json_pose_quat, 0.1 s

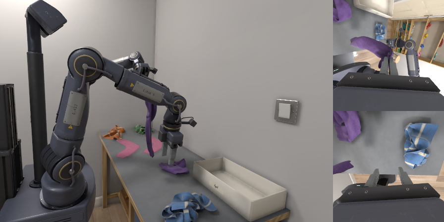R 426 -266 943, 0 18 -98, 0 -98 -18, 55. L 421 -32 1207, 0 -76 -65, 0 -65 76, 3. Base. Camera 94 -906 1231, 44 89 -14, 90 -44 4
{"right": {"position": [0.426, -0.266, 0.943], "rotation": [0.090, -0.996, 0.000, 0.001], "gripper": 0.055}, "left": {"position": [0.421, -0.032, 1.207], "rotation": [0.418, 0.908, -0.001, 0.003], "gripper": 0.003}, "base": [0.000, 0.000, 0.000]}

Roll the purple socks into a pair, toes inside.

{"right": {"position": [0.426, -0.291, 0.946], "rotation": [0.099, -0.995, 0.001, 0.000]}, "left": {"position": [0.412, -0.068, 1.204], "rotation": [0.421, 0.907, -0.001, 0.003], "gripper": 0.000}}
